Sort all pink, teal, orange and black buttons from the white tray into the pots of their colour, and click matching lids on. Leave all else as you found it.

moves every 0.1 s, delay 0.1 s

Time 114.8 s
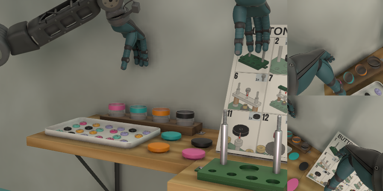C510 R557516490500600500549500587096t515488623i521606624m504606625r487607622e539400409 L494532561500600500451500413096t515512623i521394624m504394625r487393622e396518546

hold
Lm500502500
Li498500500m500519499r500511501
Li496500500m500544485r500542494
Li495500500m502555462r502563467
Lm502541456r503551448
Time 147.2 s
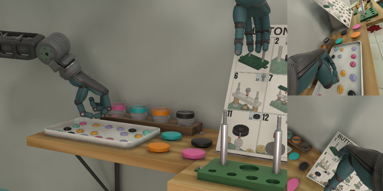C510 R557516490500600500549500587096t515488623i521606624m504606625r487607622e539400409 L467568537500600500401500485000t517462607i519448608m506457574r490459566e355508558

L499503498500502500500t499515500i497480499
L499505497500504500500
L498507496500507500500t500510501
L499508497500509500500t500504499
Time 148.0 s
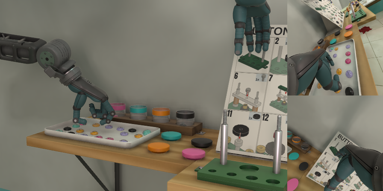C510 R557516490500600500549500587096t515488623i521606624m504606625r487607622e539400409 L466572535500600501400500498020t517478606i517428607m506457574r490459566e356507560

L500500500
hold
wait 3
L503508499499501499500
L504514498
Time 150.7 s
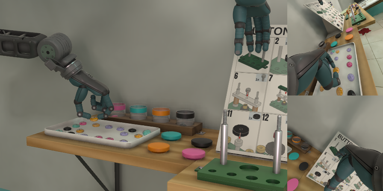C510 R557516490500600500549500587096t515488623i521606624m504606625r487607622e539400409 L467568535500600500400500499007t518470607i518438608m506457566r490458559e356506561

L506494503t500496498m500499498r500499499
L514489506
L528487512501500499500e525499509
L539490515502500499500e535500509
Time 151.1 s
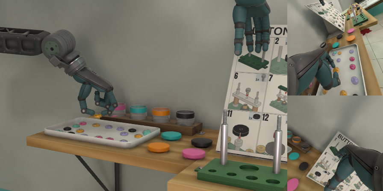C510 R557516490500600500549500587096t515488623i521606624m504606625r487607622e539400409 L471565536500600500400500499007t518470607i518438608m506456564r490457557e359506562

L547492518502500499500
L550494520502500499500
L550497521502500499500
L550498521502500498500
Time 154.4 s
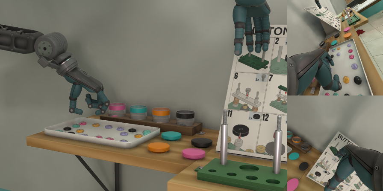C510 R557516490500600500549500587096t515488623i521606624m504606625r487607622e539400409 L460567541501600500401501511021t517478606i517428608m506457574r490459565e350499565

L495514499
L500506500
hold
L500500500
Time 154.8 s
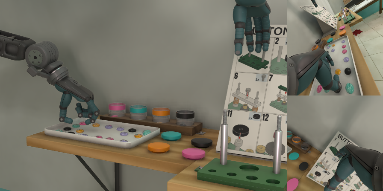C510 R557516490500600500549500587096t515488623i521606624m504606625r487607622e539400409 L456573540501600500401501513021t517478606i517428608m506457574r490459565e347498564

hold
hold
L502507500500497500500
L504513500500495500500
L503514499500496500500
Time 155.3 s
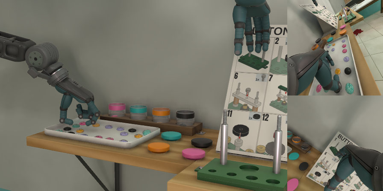C510 R557516490500600500549500587096t515488623i521606624m504606625r487607622e539400409 L456574541501600500401501512021t517478606i517428608m506457574r490459565e347499564

L501511501t500495500i500505500
L500507501
L500504500i501505500
Li501505500
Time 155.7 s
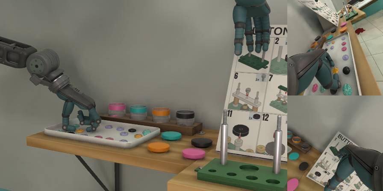C510 R557516490500600500549500587096t515488623i521606624m504606625r487607622e539400409 L457578541501600500400501508016t517475606i517432608m506457574r490459565e348502562

Li501505500
Lt500498500i500505500
Lt501497500i500505500
Lt501496500i501505500
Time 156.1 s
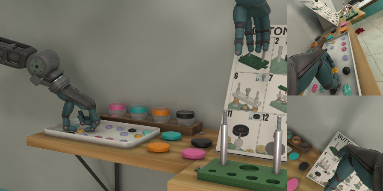C510 R557516490500600500549500587096t515488623i521606624m504606625r487607622e539400409 L457579540501600500400501508010t517472606i518437608m506457574r490459565e349502562

L499501500t500501500i500501500
L499498500t500499499i500502499m500500499r500500499
L499493500t500497498i500503498m500500497r500500497
L499485500t501495498i501504498
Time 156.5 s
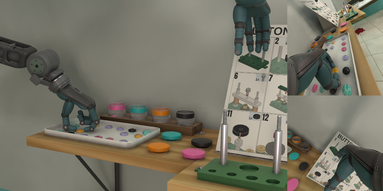C510 R557516490500600500549500587096t515488623i521606624m504606625r487607622e539400409 L457578540501600500400501508009t517471606i518439607m507457573r490459565e348502562

L500479501m500500497r500500497
L500477500t500497499i501504499m500500497r500500497
L500480500m500500497
L500488500m500500497r500499497
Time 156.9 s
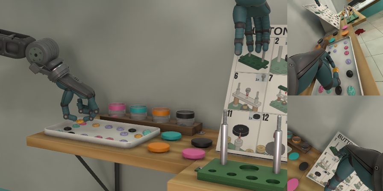C510 R557516490500600500549500587096t515488623i521606624m504606625r487607622e539400409 L457570540501600500400501508007t518470606i518438608m507457569r490459561e347500563

hold
Li500505498m500500497r500499498
hold
L501500500
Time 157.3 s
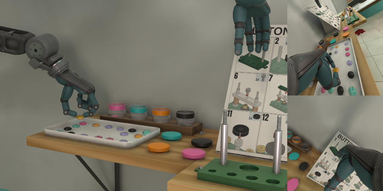C510 R557516490500600500549500587096t515488623i521606624m504606625r487607622e539400409 L457568541501600500400501508007t518469607i518438608m507456566r490458558e347499564

L506495501
L514490503
L527488505
L539490508501500500500
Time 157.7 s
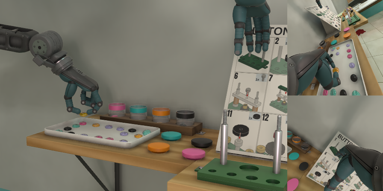C510 R557516490500600500549500587096t515488623i521606624m504606625r487607622e539400409 L460565541501600500400501508007t518469607i518438608m507457565r490458558e349499565

L547492510502499499500
L551494510
L551496510502500499500e548505504
L551497511e548502503
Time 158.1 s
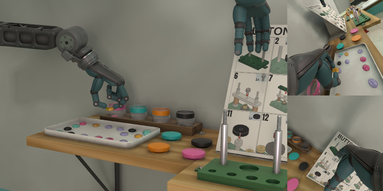C510 R557516490500600500549500587096t515488623i521606624m504606625r487607622e539400409 L480562545501600501400501507007t518469607i518438608m507457565r490458558e365503567

L551499512502500499500e547501500
L550500512502500498500e546500497
L548501513502500498500
L544503514
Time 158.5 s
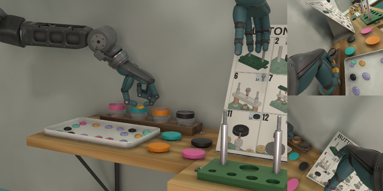C510 R557516490500600500549500587096t515488623i521606624m504606625r487607622e539400409 L501562550503600504400502508007t518469607i518438608m507457565r490458558e385503567

L533504512501500499500
L522504510t499499499i501504498m500499500
L510504506i500501499
Lt500501500i500499500m500501500
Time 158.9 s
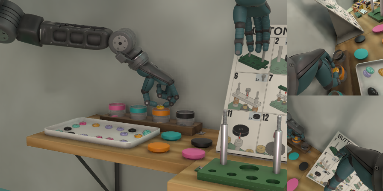C510 R557516490500600500549500587096t515488623i521606624m504606625r487607622e539400409 L513564555504600505400503508007t518469607i518438608m507456565r490458558e398502565

Lt500504500i499497500m500501500
Lt500506502i499495500
Lt499508500i499491500m500500504r500501504
Lt499505500m500500506r500501505
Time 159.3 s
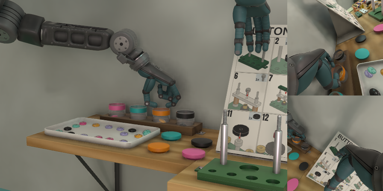C510 R557516490500600500549500587096t515488623i521606624m504606625r487607622e539400409 L514564555504600505400503508014t518474608i517434608m507457565r490458558e399502565

Lm500500506r500501506
Lm500500505r500501504
L499500499500499500500t500500499i500500499r500501503
L495498493500497500500m500499502
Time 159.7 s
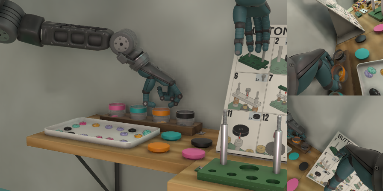C510 R557516490500600500549500587096t515488623i521606624m504606625r487607622e539400409 L514564555504600505400503508020t517478607i517428608m507457572r490460565e399502565

L490497484499494500500m500499501
L483498472498489501500
L478500464498484501500
L475503461498481501500
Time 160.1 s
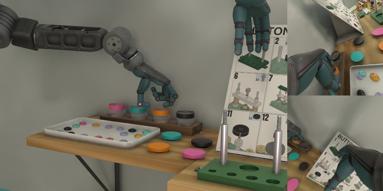C510 R557516490500600500549500587096t515488623i521606624m504606625r487607622e539400409 L509563547503600504400503496020t517478606i517429607m507456574r490460566e395505563

L475506462498480501500e483523477
L476510463497481501500
L479515466498482501500
L485521476498486501500
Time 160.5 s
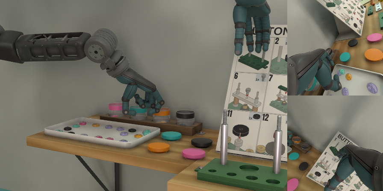C510 R557516490500600500549500587096t515488623i521606624m504606625r487607622e539400409 L498566532501600501405501469020t517478606i517429607m507456574r490460566e388515553

L493521487499491500500
L498514498
hold
L500501501
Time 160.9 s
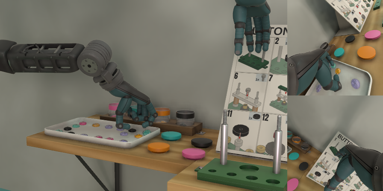C510 R557516490500600500549500587096t515488623i521606624m504606625r487607622e539400409 L495573527501600500409501458020t517478606i517429607m507456574r490460566e385520545

hold
hold
L502507501
L505513501
L504514500
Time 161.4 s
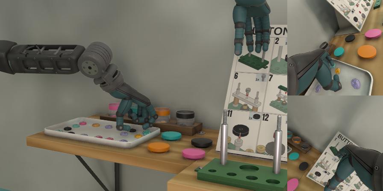C510 R557516490500600500549500587096t515488623i521606624m504606625r487607622e539400409 L496575527501600500409500458020t517478606i517429607m507456574r490460566e386520545

L502510500t500495500i500505500
L500507500
L500504500
Li501505500
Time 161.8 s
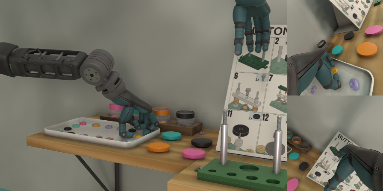C510 R557516490500600500549500587096t515488623i521606624m504606625r487607622e539400409 L497578527501600500409501459014t517474606i517433607m507456574r490460566e387521544

Lt500499500
Lt501498500i501504500
Lt500497500i500504500
Li500504500
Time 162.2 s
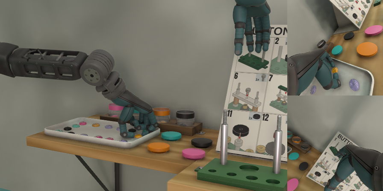C510 R557516490500600500549500587096t515488623i521606624m504606625r487607622e539400409 L497579527501600500409501459011t517472606i518437607m507456574r490460566e387521544

Lt500499500i500501500
L499497500t501498498i501503498m500500497r500499497
L499493500r500500497e501498505
L500485501t500496499i500504499m500500497r500500497
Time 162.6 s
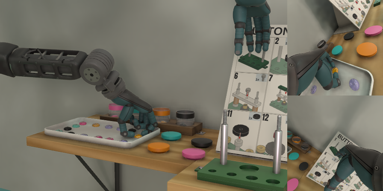C510 R557516490500600500549500587096t515488623i521606624m504606625r487607622e539400409 L497578527501600500409501459008t518470606i518438607m507456572r490460564e387521544

L501479501m500500497r500500497
L501477500m500500497
L500480499m500500497r500500497
L500488500i501504498m500500497r500499497
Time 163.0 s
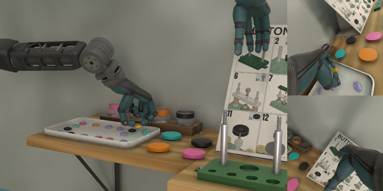C510 R557516490500600500549500587096t515488623i521606624m504606625r487607622e539400409 L497570527501600500409501459008t518470606i518438608m507456568r490460561e387520546

hold
Lm500500497
hold
L500499501r500499499
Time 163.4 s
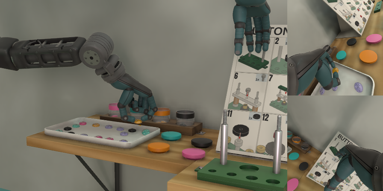C510 R557516490500600500549500587096t515488623i521606624m504606625r487607622e539400409 L497568527501600500409501459008t518470607i518438608m507456565r490459558e387520547

L502494504
L505489509501501500500
L512487519501502500500
L517488529502503499500e511488516
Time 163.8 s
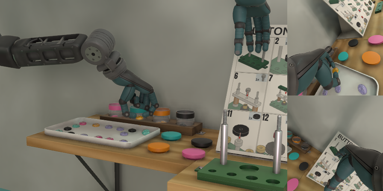C510 R557516490500600500549500587096t515488623i521606624m504606625r487607622e539400409 L498565530501600500409501459008t518469607i518438608m507456564r490458557e388519548

L522491537502504499500
L523495540503505499500
L523499538502505498500
L521502535502504498500
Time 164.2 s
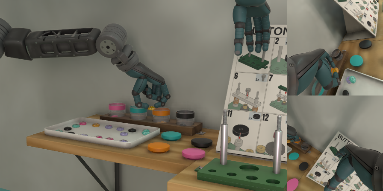C510 R557516490500600500549500587096t515488623i521606624m504606625r487607622e539400409 L507562545502600504406503465008t518469607i518438608m507456564r490458557e393514554

L516504527
L511505519501501499500t500498499
L505504509t500499500i500501500
L501503503t500501500i500499500
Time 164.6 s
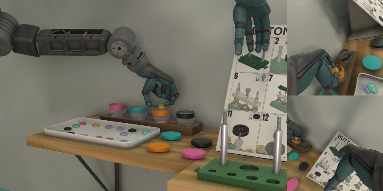C510 R557516490500600500549500587096t515488623i521606624m504606625r487607622e539400409 L513564555504600505405505468008t518470607i518438608m507456564r490458557e398511556

Lt500504501i500496500
Lt499506500i499494500
L500500500t499508501i499492500m500501504r500501504
Lt499505500i499494500m500500506r500502506
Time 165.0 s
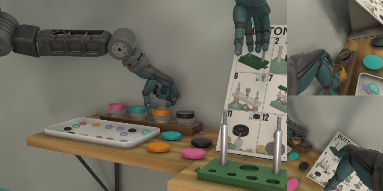C510 R557516490500600500549500587096t515488623i521606624m504606625r487607622e539400409 L513564555504600505405506468015t517474607i518433608m507456564r490458557e398511556

Lt500502499m500501507r500502506
L499499499m500500506r500501505
L494498493500500501500
L487497486499499502500e491502501
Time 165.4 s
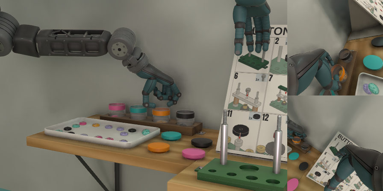C510 R557516490500600500549500587096t515488623i521606624m504606625r487607622e539400409 L513564555504600505405506468020t517478606i517429608m507457572r490460565e398511556

L477497475498498503500e484505500
L469499467498498504500m499500501r500500501e479508496
L463501461497497505500e477511492
L462502459496496505500e478511490
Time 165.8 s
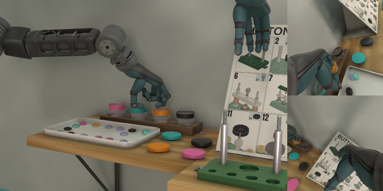C510 R557516490500600500549500587096t515488623i521606624m504606625r487607622e539400409 L503563544500600503406501466020t517478606i517429608m506457574r490460566e392513556

L462504460496496506500e479511489
L462507460496497506500e480510488
L464512462496497506500
L468516466497497505500
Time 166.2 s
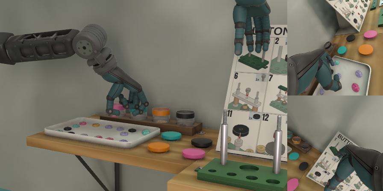C510 R557516490500600500549500587096t515488623i521606624m504606625r487607622e539400409 L487565527492600497408492461020t517478606i517429608m506457574r490460566e383517551

L478519477498498503500
L489520488498499502500
L497513497
L500505500
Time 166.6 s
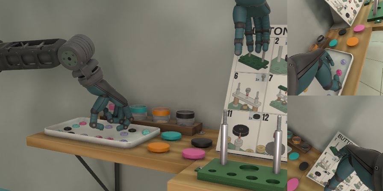C510 R557516490500600500549500587096t515488623i521606624m504606625r487607622e539400409 L478573519488599494410486459020t517478606i517429608m506457574r490460566e377520546

hold
hold
hold
L504509501500503500500
L507516503501505500500
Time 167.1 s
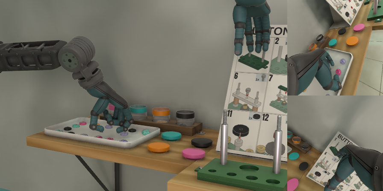C510 R557516490500600500549500587096t515488623i521606624m504606625r487607622e539400409 L479573518488599493410486459020t517478606i517429608m506457574r490460566e377521546

L510513504501504498500
L510504503501502496500
L509499503503501492500
L509498503504500489500
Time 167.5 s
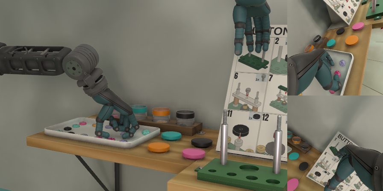C510 R557516490500600500549500587096t515488623i521606624m504606625r487607622e539400409 L483577520491600496407490463020t517478606i517429608m506457574r490460566e378521546

L509499503503500492500e498500501
L508500503
L502501502
L494502498
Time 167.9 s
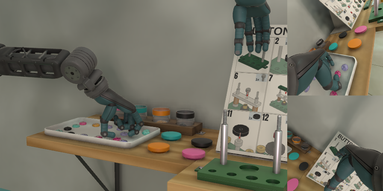C510 R557516490500600500549500587096t515488623i521606624m504606625r487607622e539400409 L486577521500600499407500463020t517478606i517429608m506457574r490460566e378521546

L492503497
hold
hold
hold
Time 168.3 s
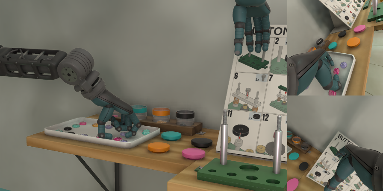C510 R557516490500600500549500587096t515488623i521606624m504606625r487607622e539400409 L484578521500600499407500463020t517478606i517429608m506457574r490460566e376521546

hold
L500501499
L501502498t500495500i500505500
L501503498
Li500505500
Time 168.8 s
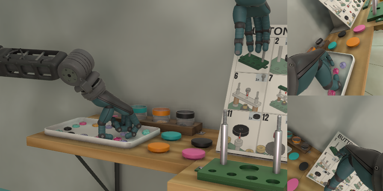C510 R557516490500600500549500587096t515488623i521606624m504606625r487607622e539400409 L485578520500600499407500463017t517475606i517431608m506457574r490460566e376521545

L499502500i501505500
Li501505500
Lt501498500i501505500
Lt500497500i500505500
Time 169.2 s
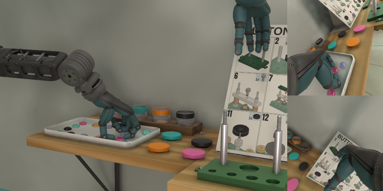C510 R557516490500600500549500587096t515488623i521606624m504606625r487607622e539400409 L485578520500600499407500463011t517472606i518436608m506457574r490460566e376521545

Lt500496500i500505500
L499501500t500501500i500501500
L499498500t501498498i501503498m500499498r500500498
L499493500m501500497r500500497
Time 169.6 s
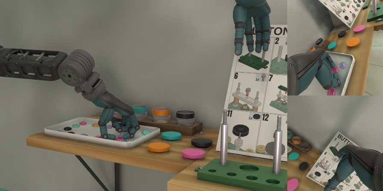C510 R557516490500600500549500587096t515488623i521606624m504606625r487607622e539400409 L485578520500600499407500463009t517471607i518437608m506457574r490460566e376521545

L500485500t500496498i500504498m501500497
L500479501t500497499i500504499m500500497r500500497
L500477500m500500497r500500497
L500480500m500500497
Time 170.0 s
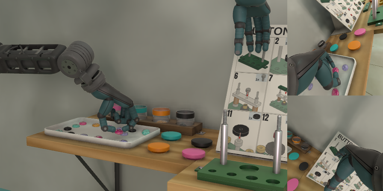C510 R557516490500600500549500587096t515488623i521606624m504606625r487607622e539400409 L484572520500600499407500463007t518469606i518438608m506457570r490460562e376521546

L501488500m500500497r500499497
hold
L500500500m500500497r500499498
hold
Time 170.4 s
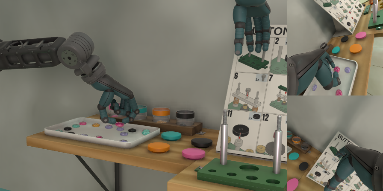C510 R557516490500600500549500587096t515488623i521606624m504606625r487607622e539400409 L485568520500600499407500463007t518469606i518438608m506457566r490459559e377520547

L499499501t499499499m500499498r500499498
L499494507e499495507
L499489516501500499500e497492512
L497488531501501499500
L495490544501501499500
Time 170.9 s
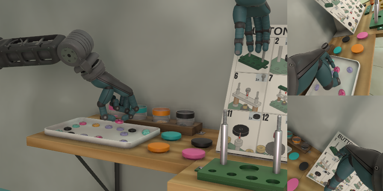C510 R557516490500600500549500587096t515488623i521606624m504606625r487607622e539400409 L484565523501600500407501463007t518469606i518438608m506456564r490458557e376518549

L494492554502501499500
L495495556502502499500
L495498556502502499500e486480523
L495499556502502499500e487480521
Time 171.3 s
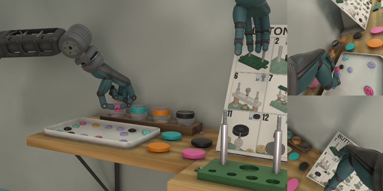C510 R557516490500600500549500587096t515488623i521606624m504606625r487607622e539400409 L482562543502600502406503465007t518469606i518438608m506456564r490458557e370512558

L496500556502501499500e490481518
L496503552502501499500
L499505540
L500505528
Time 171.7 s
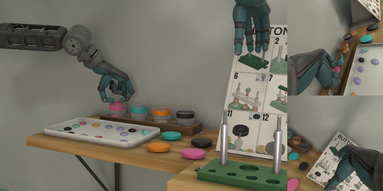C510 R557516490500600500549500587096t515488623i521606624m504606625r487607622e539400409 L480562566503600505405505468007t518469606i518438608m506456564r490458557e365504566

L501504513t500499500i500501500
L500502505t500501500i500499500
Lt500504501i500497500
Lt499506501i499494500
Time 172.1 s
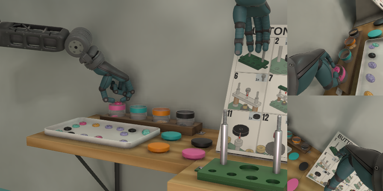C510 R557516490500600500549500587096t515488623i521606624m504606625r487607622e539400409 L480564574504600505405505468007t518469606i518438608m506456564r490458557e366503567

Lt499508501i499491500m500501504r500501504
Lm500501507r500501505
Lt500503499m500501507r500501506
Lm500500506r500501505
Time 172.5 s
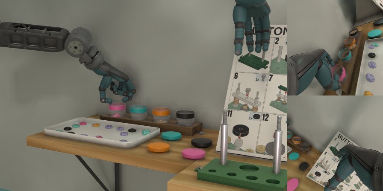C510 R557516490500600500549500587096t515488623i521606624m504606625r487607622e539400409 L480564574504600505405505468019t517477607i517429608m506457568r490459560e365503567

Lr500501504
hold
L501500498
L503498493500497500500
